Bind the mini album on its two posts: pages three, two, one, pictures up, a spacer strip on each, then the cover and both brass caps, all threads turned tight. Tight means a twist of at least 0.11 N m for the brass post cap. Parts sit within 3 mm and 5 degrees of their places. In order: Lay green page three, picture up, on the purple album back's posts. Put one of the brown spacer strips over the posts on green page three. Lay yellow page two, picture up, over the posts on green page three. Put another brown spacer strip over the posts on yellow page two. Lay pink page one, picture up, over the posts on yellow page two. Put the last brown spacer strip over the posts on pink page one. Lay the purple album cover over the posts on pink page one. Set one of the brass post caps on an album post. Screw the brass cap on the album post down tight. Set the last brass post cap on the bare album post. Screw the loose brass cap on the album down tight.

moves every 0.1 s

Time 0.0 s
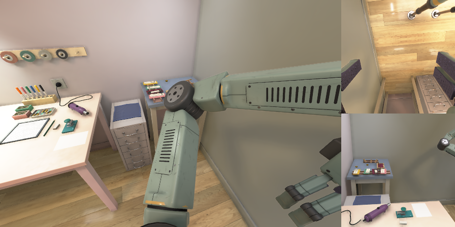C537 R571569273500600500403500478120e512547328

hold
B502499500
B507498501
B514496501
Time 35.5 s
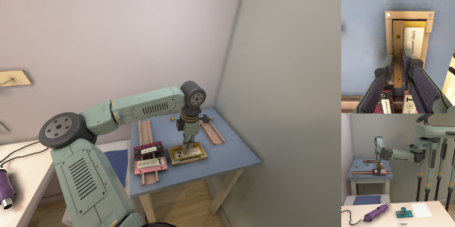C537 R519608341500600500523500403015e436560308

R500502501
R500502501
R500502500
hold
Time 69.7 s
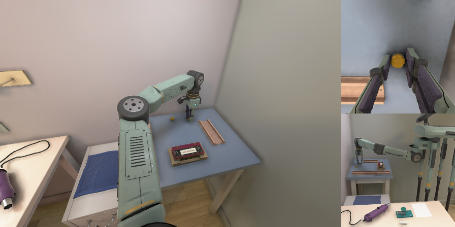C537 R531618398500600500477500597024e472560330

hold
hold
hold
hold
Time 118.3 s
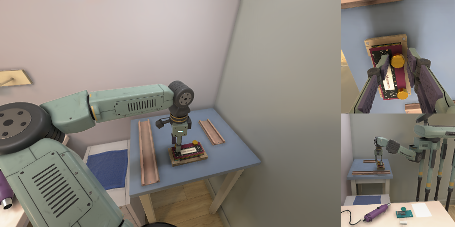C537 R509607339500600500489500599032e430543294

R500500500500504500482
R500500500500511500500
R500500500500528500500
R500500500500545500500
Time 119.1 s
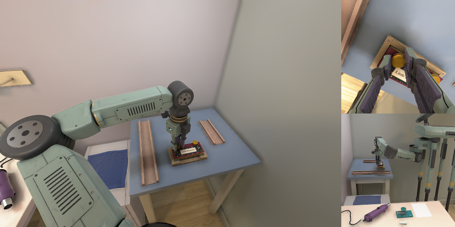C537 R509607339500600500570500572023e428555298

R500501500500558500500
R500500500500557500500e501511505
R500500500500557501500e501502502
R500500500500557501500e501502502
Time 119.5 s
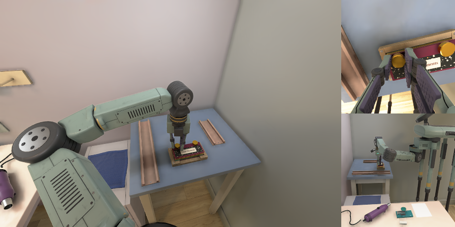C537 R509607339501600500600499498023e428560300

R500500500500557500500e501498500
R500500500500558500500
R500500500500558500500e502499501
R500500500500558500500e501499500
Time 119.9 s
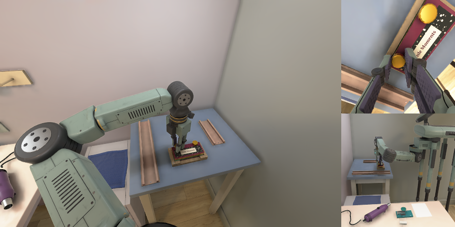C537 R509607339500600500560500420023e428561300

R500500500500558500500e501501501
R500500500500557500500e500499500
R500500500500557500500
R500500500500558500500e501495499
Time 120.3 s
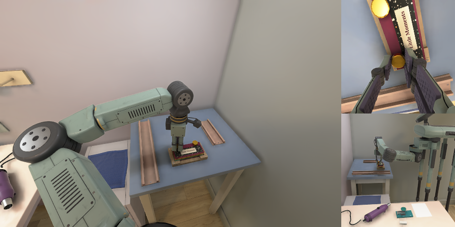C537 R509608339500600500483500401023e428561300

R500500500500558500500e501498500
R500500500501557500500e500501500
R500500500500558500500e500500500
R500500500500558500500
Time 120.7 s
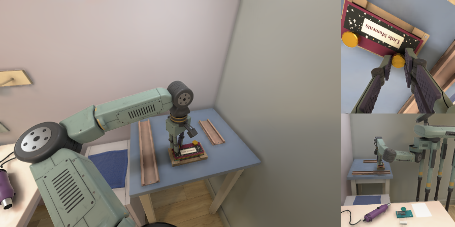C537 R509607339500600500417500445023e428561300

R500500500500558500500e500496499
R500500500500557500500e499498499
R500500500501557500500e500495498
R500500500501557500500e499500499
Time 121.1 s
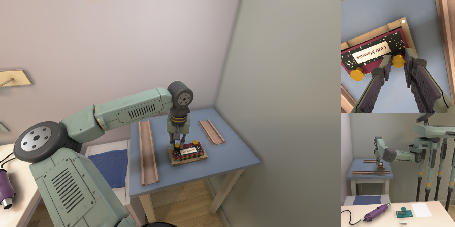C537 R509607339500600500403500524023e428560300

R500500500500556500500
R500500500500554500500
R500500500500535500500
hold
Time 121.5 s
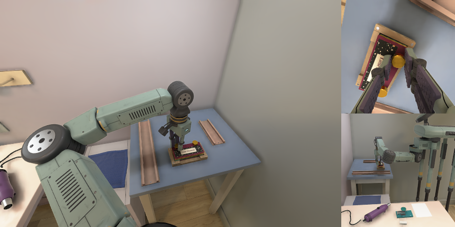C537 R509608339500600500440500580023e428565302

hold
R499500500500500500500
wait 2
R500500501500496500510
R500500501500489500509
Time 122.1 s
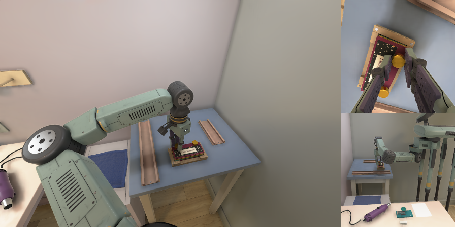C537 R509608339500600500440500580023e428565302

R500500500500472500500
R500500500500454500500
R500500500500444500500e499477491
R500499500500442500500
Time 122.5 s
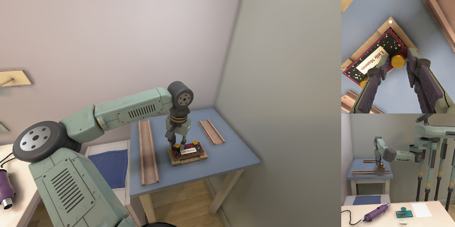C537 R509608339500600500407500537032e428559300

R500499500500443500500
R500500500500442500500
R500500500500442500500
R500500500500442500500e501491496
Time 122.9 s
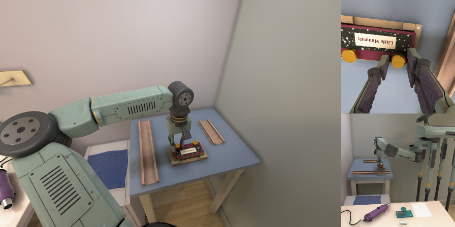C537 R509607339500600500410500457032e429549296

R500500500500443500500e500496498
R500500500500444500500e499503501
R500500500500443500500e500498499
R500500500500443500500e499504501
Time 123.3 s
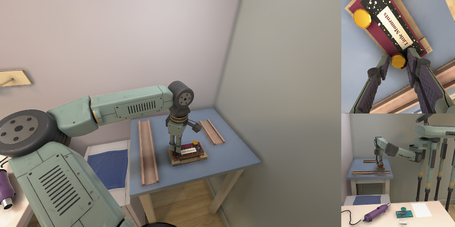C537 R509607339500600500459500409032e429549296

R500500500500442500500e500498499
R500500500500442500500e499504501
R500500500500442500500e500498499
R500500500500443500500e500498499
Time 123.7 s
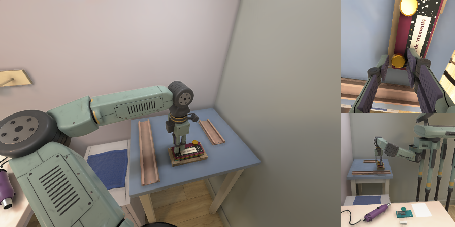C537 R509607339500600500539500408032e429549296

R500500500500443500500e500496498
R500500500500442500500e499502500
R500500500500443500500e500501500
R500500500500442500500e500502501
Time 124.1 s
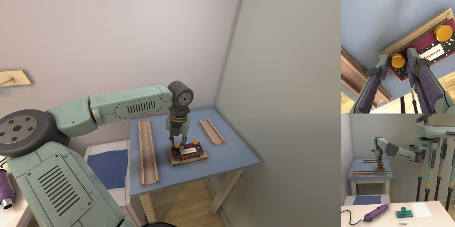C537 R509607339500600500597500474032e429549296

R500500500500442500500e500499500
R500500500500443500500e500502501
R500500500500443500500e500500500
R500500500500444500500e500502501
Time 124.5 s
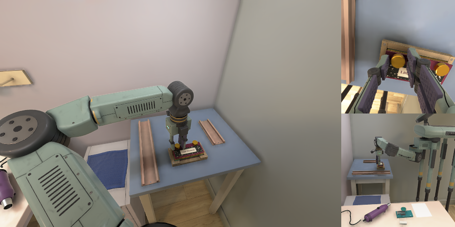C537 R509607339500600500590500544032e429549296

R500500500500443500500e500499500
R500500499500443500500
R500500500500442500500e501496499
R500500500500447500500e501499500
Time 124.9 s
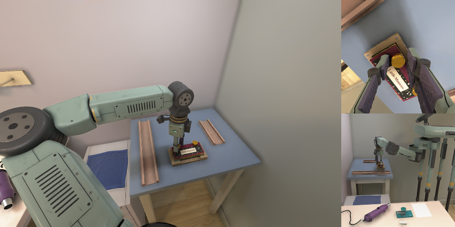C537 R509608339500600500520500598032e429547295

R500501500499465500500
R500500500500485500500
R500499500
hold
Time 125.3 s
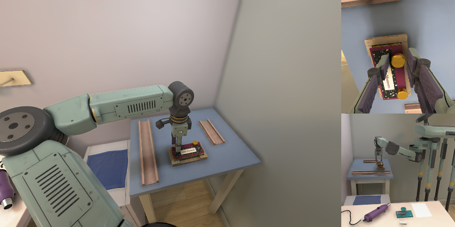C537 R509607339500600500488500599032e430546295

R500500500500501500482
R500501500500504500500
R500501500500511500500
R500500500500529500500
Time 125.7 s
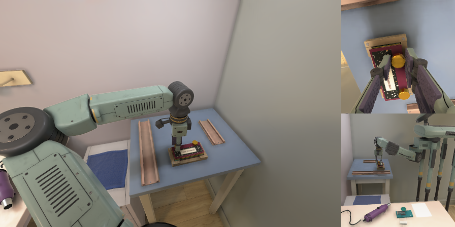C537 R509608339500600500495500600024e429547295

R500500500500546500500e497521508
R500500500500555500500
R500500501500557500500
R500500501500557500500
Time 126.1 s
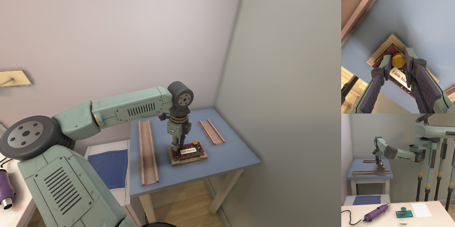C537 R509608339500600500562500579023e428556298

R500500500500558500500e500524509
R500500500500558500500e500513505
R500500500500557500500e500502501
R500500500500558500500e501498500
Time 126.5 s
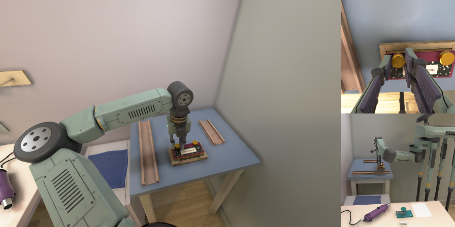C537 R509608339500600500600500508023e428561300

R500500500500557500500e500497499
R500500500500557500500
R500500500500557500500e500497499
R501500500500557500500
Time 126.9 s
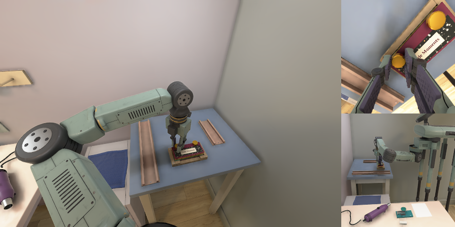C537 R509608339500600500574500432023e428561300

R500500500500557500500e501501501
R500500500500558500500e501498500
R500500500500557500500
R500500500500558500500e500497499
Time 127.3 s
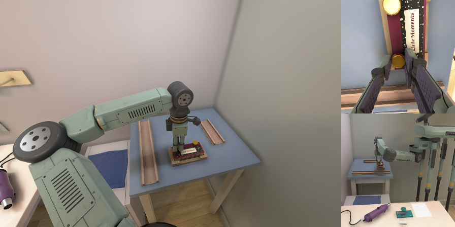C537 R509608339500600500502500400023e428562301

R500500500500558500500
R500499500500557500500e500496499
R500500500500557500500e500497499
R500500500500558500500
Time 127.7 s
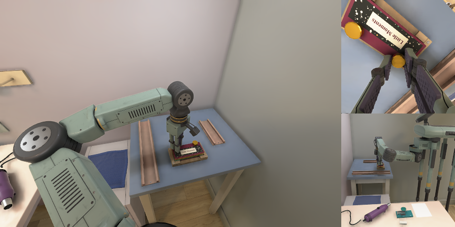C537 R509608339500600500429500430023e428561300

R500500500500558500500e500500500
R500499500500559500500e500500500
R500499500500558500500e500496499
R500500500500558500500e500499500
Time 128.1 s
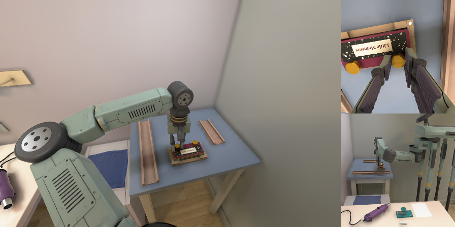C537 R509608339500600500400500504023e428561301

R500499500500558500500
R500499500501558500500
R499500500500554500500
R499500500500535500500
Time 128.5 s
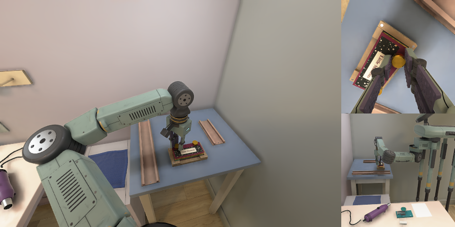C537 R509608339500600500427500569023e429566302

R499500500500514500500
hold
hold
R500500500500496500510
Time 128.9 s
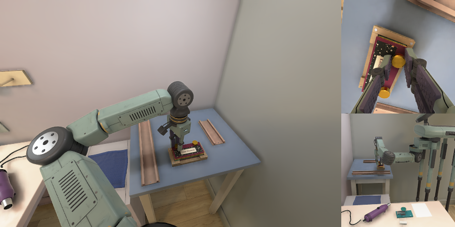C537 R509608339500600500444500583023e428567303

R500500500500489500509
R500500500500471500500
R500500500500454500500
R500500500500444500500
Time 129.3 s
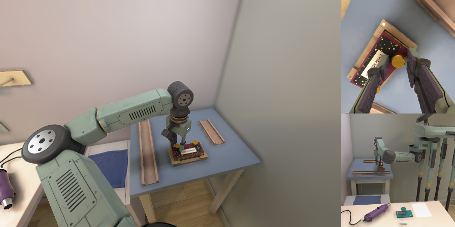C537 R509608339500600500417500556032e428564301

R500500500500444500500e500477492
R500500500500443500500
R500499500500442500500
R499500500500442500500
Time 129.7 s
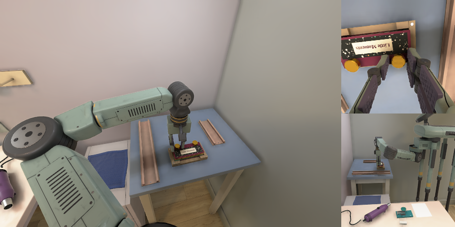C537 R509608339500600500401500488032e428555298

R499500500500443500500
R500500500500442500500e501491496
R501499500500442500500
R500500500500443500500e500498499
